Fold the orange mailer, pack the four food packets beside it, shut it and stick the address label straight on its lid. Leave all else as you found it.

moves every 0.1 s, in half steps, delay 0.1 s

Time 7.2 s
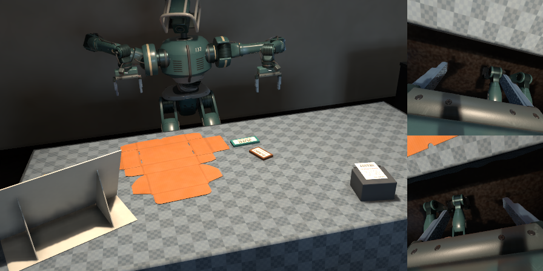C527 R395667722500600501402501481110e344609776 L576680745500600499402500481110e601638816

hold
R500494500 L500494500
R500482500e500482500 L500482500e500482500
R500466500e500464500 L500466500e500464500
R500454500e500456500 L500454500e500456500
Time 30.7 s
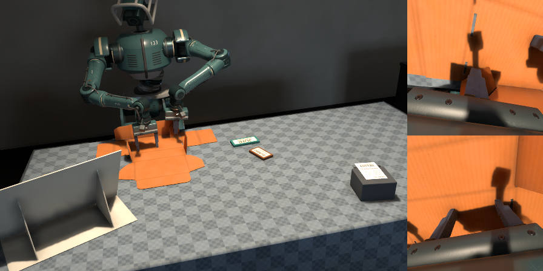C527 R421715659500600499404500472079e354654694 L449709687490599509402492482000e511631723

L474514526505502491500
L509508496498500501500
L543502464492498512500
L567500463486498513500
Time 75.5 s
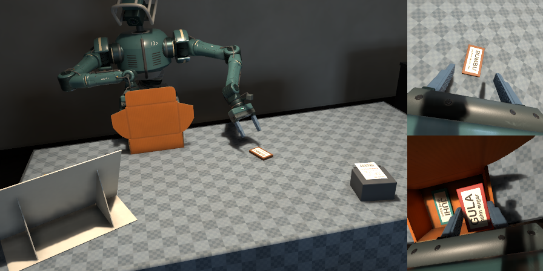C527 R410685670504597475401500483049e332635692 L544694639537575445417500445081e530630742

L507514491
hold
hold
hold
hold
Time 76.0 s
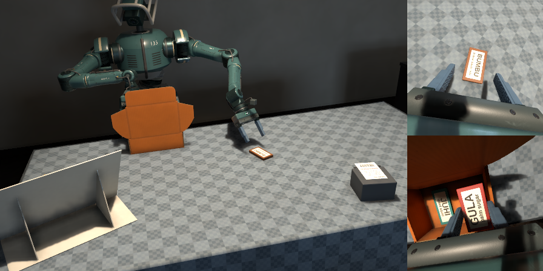C527 R410685670505597475401500483049e332635692 L546697636537574444417500445081e527633739

hold
L497500499
hold
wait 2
R535512496 L508518488
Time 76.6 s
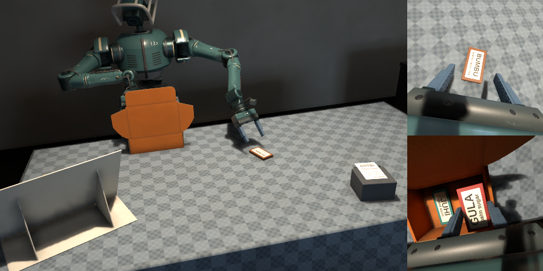C527 R410685670505597475401500483049e332635692 L546697636537574444417500445081e527633739

R567530493 L517538473500502500500
R558558493 L521548467
R528578495e529532501 L519544472500502500500
R509588496 L508538483
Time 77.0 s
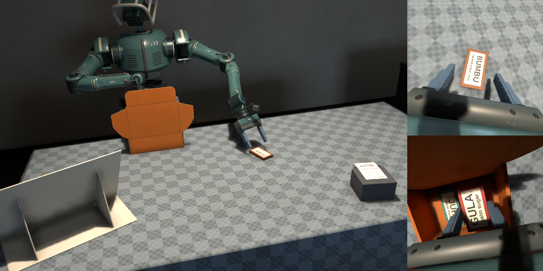C527 R420692669504597475401500483049e342639690 L549704632537574444416500445081e522638733

R503586497 L502536495500500500470
R501568497 L500530500
R500546500 L500518500
R500532500 L501510502
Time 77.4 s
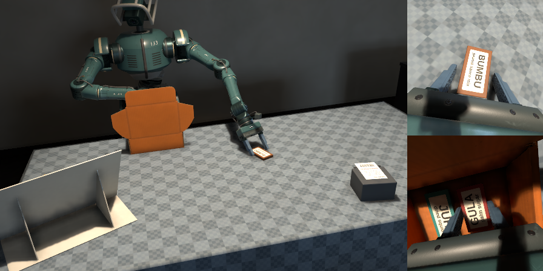C527 R421711669504597475401500483049e345648692 L550712629536574444416500446065e515644729

R500522500
R500510500
hold
L507510506502500499495
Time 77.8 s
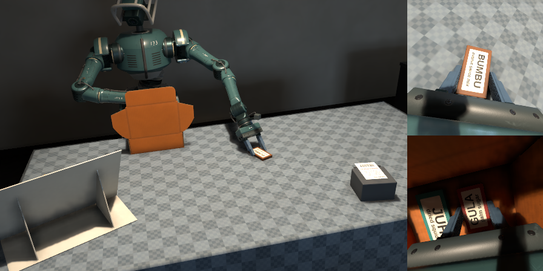C527 R421714669505597474401500483049e345650693 L549712629536574443416499446055e515644729

hold
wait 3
R502502499500502500513 L503510516513498505500
R502494499 L496512526522498510500
R499468503500500500500 L487512531525498513500
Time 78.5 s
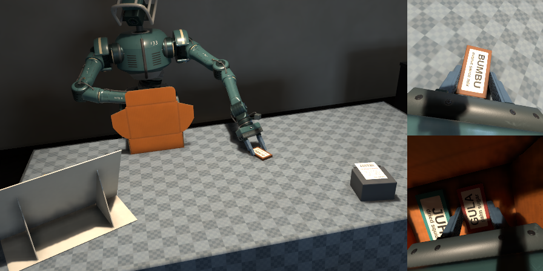C527 R421714669504597474401500484057e345649693 L549712630534577446416499446056e515644729

R497438503e492466491 L483510531528500514500
R493418509e489456489 L485498526520500511500
R487410514e482456493 L489482520
R472408516e468456496 L490452517
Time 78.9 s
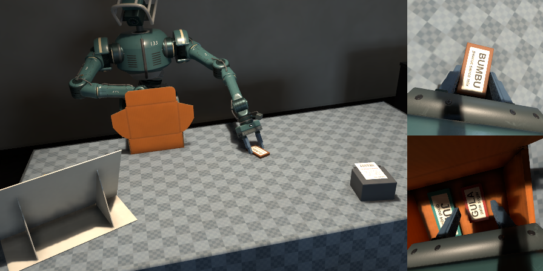C527 R420700670505597474401500483062e342641691 L546711635527586458416500446056e517641730

R455422517500500500522 L487426514500502500500
R423454502 L478410514500506500500
R397488483 L464402513498508501500
R385504475 L443402513497510499500e531442528
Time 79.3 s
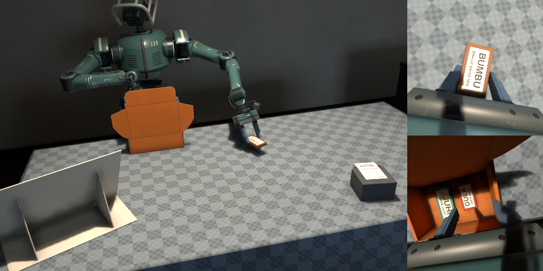C527 R407686671505596474401500483079e326636694 L542695639526586457415500448055e526630737

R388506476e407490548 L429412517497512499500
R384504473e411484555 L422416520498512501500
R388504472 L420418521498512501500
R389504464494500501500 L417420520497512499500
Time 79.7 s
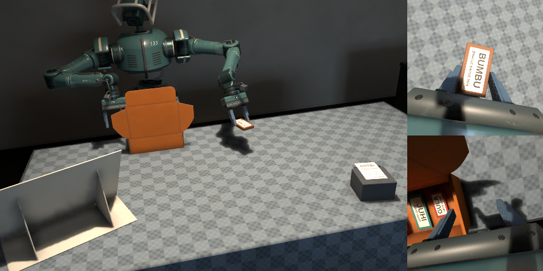C527 R385687666505597474401501483084e310634703 L529678642524585453411500454055e530621741

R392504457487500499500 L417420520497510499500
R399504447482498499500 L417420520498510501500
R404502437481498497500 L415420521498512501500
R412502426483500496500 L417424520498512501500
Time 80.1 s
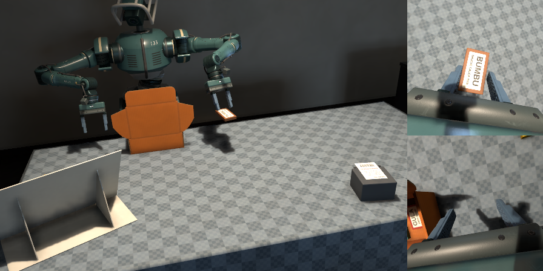C527 R361688656506594466402500482084e295633716 L511660647520584450408499462050e531614743

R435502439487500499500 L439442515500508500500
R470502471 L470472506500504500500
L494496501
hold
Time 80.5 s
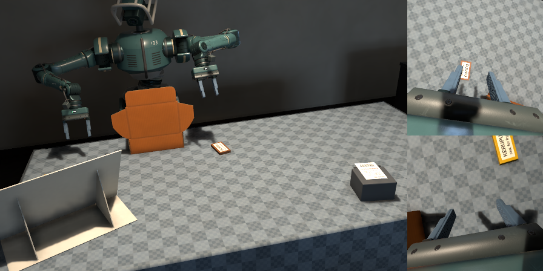C527 R348689644508590458402500482084e291632721 L498648650517584448405500468050e529609742

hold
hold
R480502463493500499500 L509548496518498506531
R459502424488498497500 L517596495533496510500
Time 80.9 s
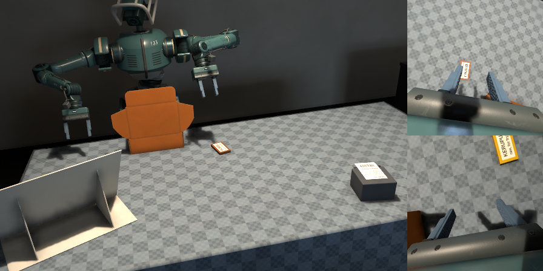C527 R348689644508590458402500482084e292633721 L498649650517584449405499468051e528610741

R450504408486498497500 L518620492540496513500
R450502413484500498500 L519616494539496514500
R451502415484500498500 L520612496535496511500
R450504413484498498500 L519612494530496509500
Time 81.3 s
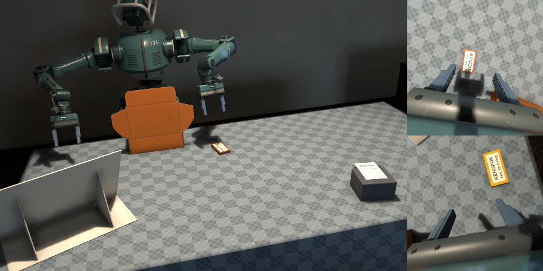C527 R339689627510586449402500481084e294634718 L502671648509596473406499465081e524617734

R451508410483498496500 L517614493518498506500
R453516416483500496500 L516604496
R463536433484500498500 L512562497
R473554453486500497500 L504520498
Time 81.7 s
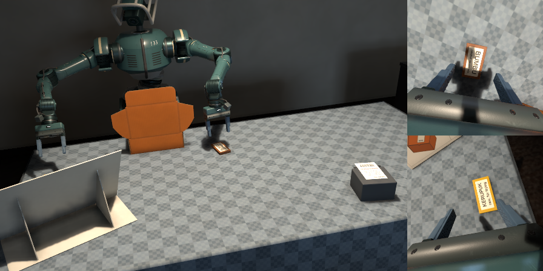C527 R327693606513578439402500480084e302640711 L506698647505599488407500463081e516630727

R485538474490500498500
R494514492
hold
hold
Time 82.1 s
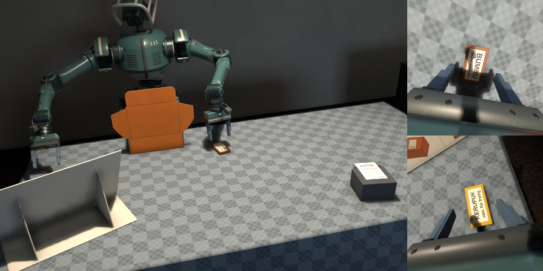C527 R325699601514574435402500480084e304643710 L506698647505599487407500463081e516630727

R504520483e521504482 L503536497500496500500
R507538465500502500500 L504570494500492500500
R508544457 L502572495
R506544463500502500500 L501546497500498500469
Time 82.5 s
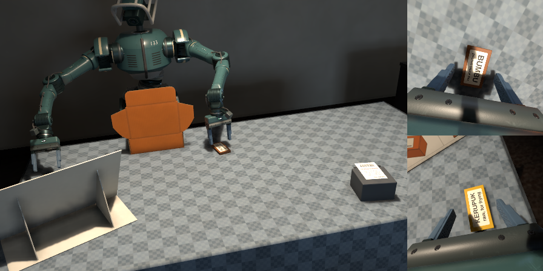C527 R326704596513574435402500480084e313646704 L507708646505599487408500460081e513636725

R501540478 L500526500
R501538493500502500470 L500518500
R498530501 L500510500
R500520500
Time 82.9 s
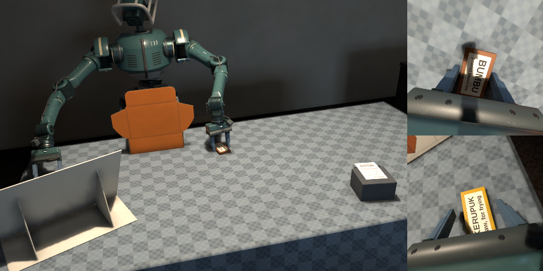C527 R326713592513574435402501481084e322650700 L506713646505599487408499460056e512638725

R499510498
hold
R502504499
hold
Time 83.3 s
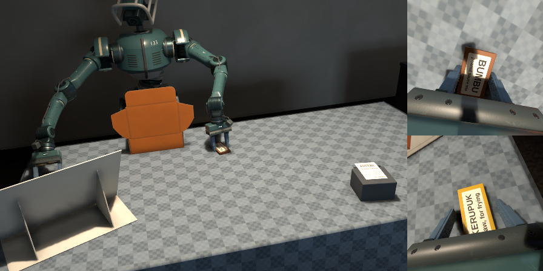C527 R326714592512574434402500482073e323651700 L506713646505599487408499460055e512638725

hold
hold
hold
hold
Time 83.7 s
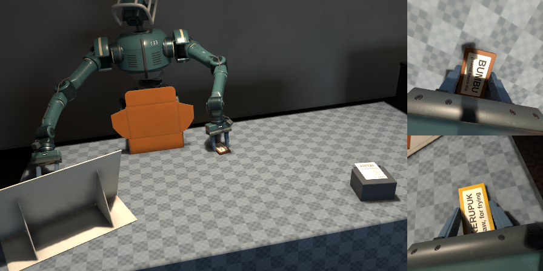C527 R326714592512574434402500482057e323651700 L506713646505599487408499460055e511638725

R503504512512498502496 L501494506
R499506524523498503500 L498476512
R494506533530500505500 L495448515
R493504534528502503500 L493428518
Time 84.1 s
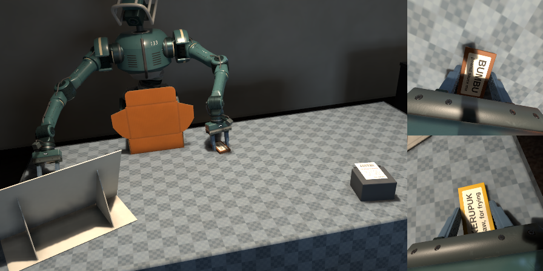C527 R326714595511581442402500481058e323648699 L506710647506599487409500460055e516635727

R494494527519500503500 L493422534500504500500
R495476519 L495428554500506500500e554452545
R496448517 L496448582501506502500e564458564
R500428520 L495470606503506501500
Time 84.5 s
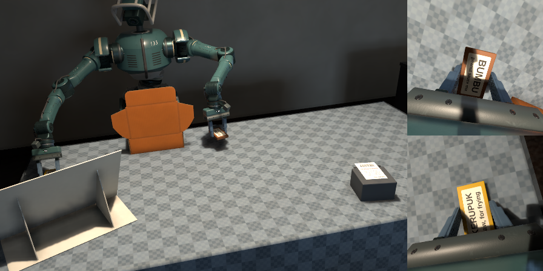C527 R325711600509587451402500481057e317644701 L505694657506599486407500462055e527625737

R516424537e434460534 L494484613503508501500
R536430554e431456542 L493488612501508502500
R555452574 L489488613501506502500
R569474590502502499500 L480488611502506499500
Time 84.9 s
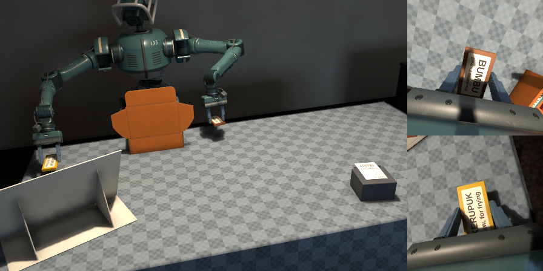C527 R330696610509586450402499481057e302636710 L503690681504599486405500467055e538623756

R573488595 L455486593502508499500
R574492597 L429484574503508501500
R574494597 L410486529503508501500
R577494595 L397488487501508502500e463488418
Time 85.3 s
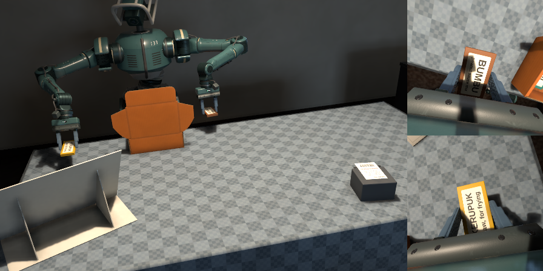C527 R345692631509587451402500482057e294634718 L492687699504599486404500472055e540622760

R580494592 L395490458500508500500
R584494590 L400490445500506500500
R588494584 L405492440501506502500
R594492577 L405492436499508503500
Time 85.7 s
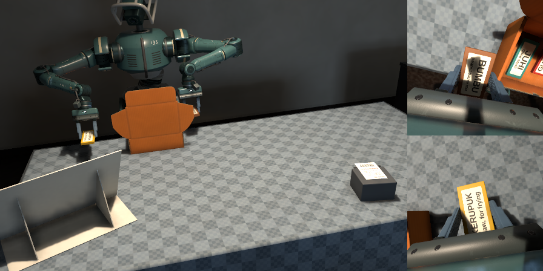C527 R362691651509587451402500482057e295635717 L470685690504599487403501477055e527621738

R601490568e544512451 L407492435498508501500
R607488557500502500500e562514437 L414490441498506501500
R612486539e582516428 L446494464498504501500
R617486524e598514428 L484496487
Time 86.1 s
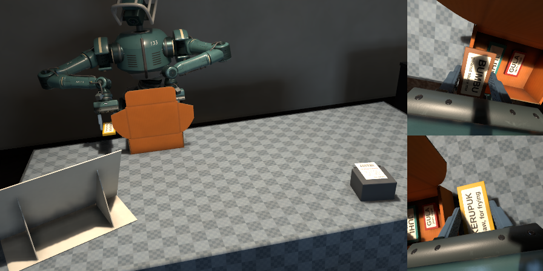C527 R385688666508587451401500483057e309639705 L451683677503599487402500482055e512621724

R619486515 L501498497
R613488511
R570492505 L500500500
hold
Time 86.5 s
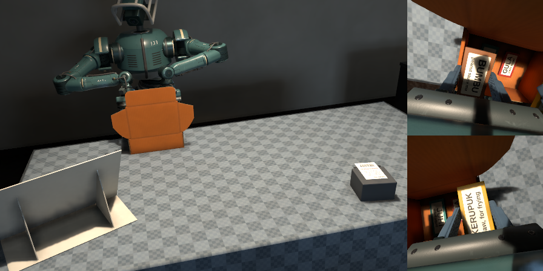C527 R409685669508587451401499483057e330641694 L450683676502599486402500483055e512621724

hold
hold
hold
hold
hold
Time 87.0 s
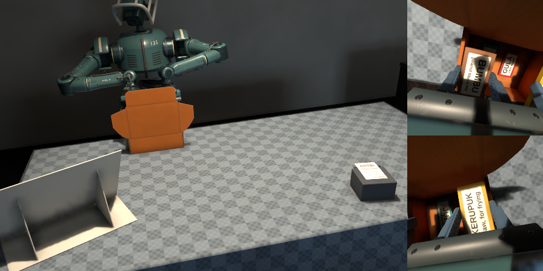C527 R410685669508587451401500483057e330641694 L450683676502599486402500483055e512621724

L502500499
hold
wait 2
L469510489
L443524479e447508466
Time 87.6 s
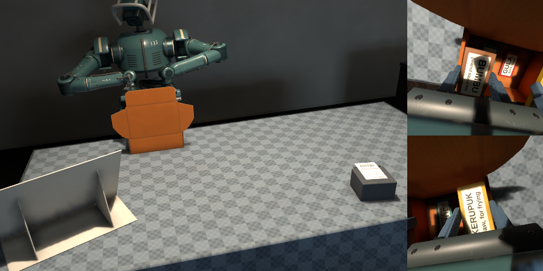C527 R410685669508587451401500483057e330641694 L450683676502599486402500483055e510621723

L448548479e447520468
L470568487e464532481
L490578491
L498576496
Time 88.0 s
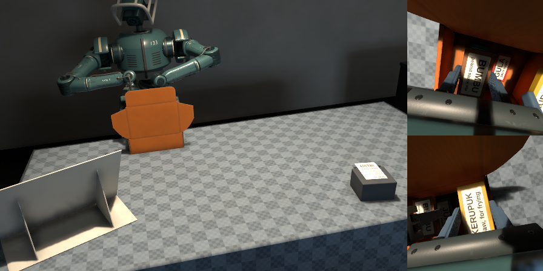C527 R410685669508587451401500483057e330641694 L440695671503599486402500483055e502627718

R500500500 L500564500
L502546499
L500530500
L501522502
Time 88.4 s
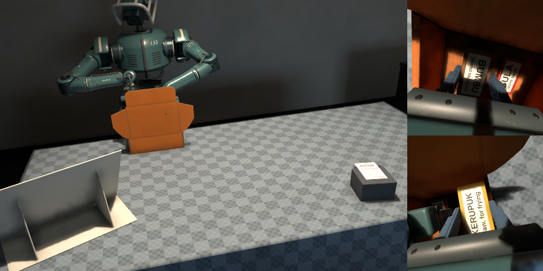C527 R410685669508587451401500483057e330641694 L440708671502599486402500483055e500633718

L499512503
hold
hold
L500502500500500500513
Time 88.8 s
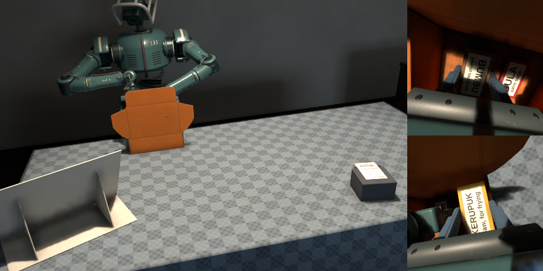C527 R410685669508587451401500483057e330641694 L440710671502599486402500483055e500634717

L500494500
L499468503
L500440504
L504428509
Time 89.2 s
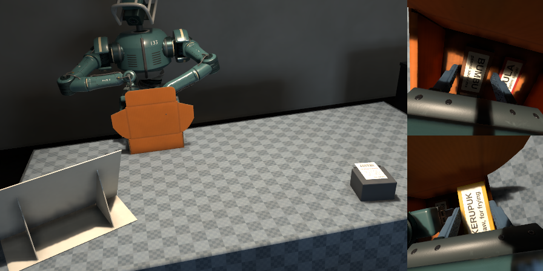C527 R410685669508587451401500483057e330641694 L440703671502599486402500483068e501630718

L512426517
L524424525
L532420530503498503478
L537424532513484514500
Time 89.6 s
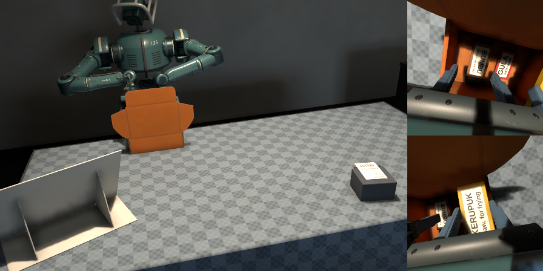C527 R410685669508587451401500483057e330641694 L445686677502599487402499482065e509622722

L543428534522468526500
L556448546527460532500
L569466560529460531500
L576480566529460531500
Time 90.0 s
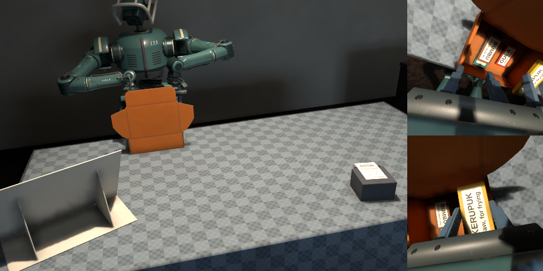C527 R410685669508587451401500483057e330641694 L454675685484599500410485459046e520620731

L578482567527458534500
L579484564527460534500
L582482559529460533500
L584478534529460531500
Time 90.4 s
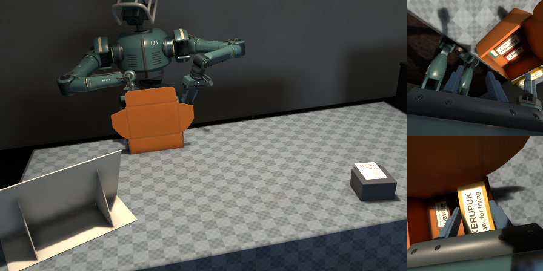C527 R410685669508587451401500483057e330641694 L474670701455589510435475428046e539625759

L581474502527460532500
L553474456527460532500e503502507
L520478420527462532500e486504456
L497482401527460532500e476508434
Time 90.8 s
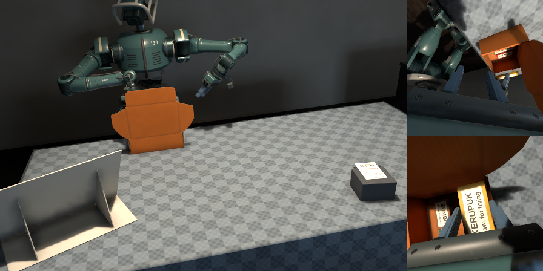C527 R410685669508587451401500483057e330641694 L485664693431572509466479408046e541626762

L489488398527460532500
L484488400526460530500
L482488397527458532500
L480488398527458532500
